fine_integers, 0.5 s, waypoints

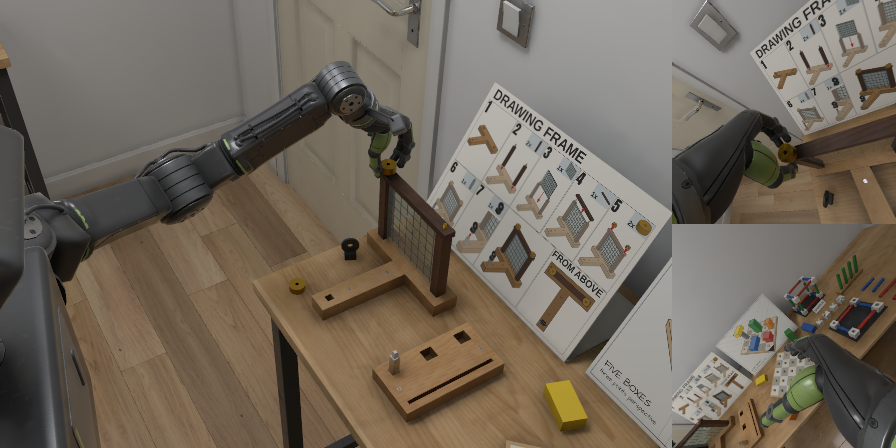R 469 -266 349, 46 81 -37, 78 -57 -26, 96, tips 15 -12 123, 21 106 124, 4 106 125, -13 107 122, -28 104 102. L 637 463 196, -2 0 -100, -91 -42 2, 32, tips 15 -23 124, 24 -70 125, 5 -70 125, -10 -43 56, -22 -42 51. Base. Camera 199 -535 1052, 24 70 -68, 94 -33 -1
46944,-26629,34947,-19889,-7974,-11425,9600,1494,-1204,12306,2112,10565,12424,395,10632,12532,-1255,10668,12163,-2815,10436,10223,63684,46319,19581,26412,-16814,-183,3208,1512,-2267,12410,2368,-6968,12492,548,-6982,12505,-1003,-4268,5619,-2201,-4168,5131,0,0,0

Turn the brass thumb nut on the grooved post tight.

46988,-26710,34887,-19907,-8020,-11461,9600,1492,-1202,12307,2112,10562,12425,393,10630,12533,-1256,10665,12164,-2815,10434,10224,63873,46253,19781,31169,-3297,-64,2401,1512,-2767,12410,2371,-6875,12498,629,-6617,12512,-1003,-4068,6619,-2101,-3868,5931,-27,39,1
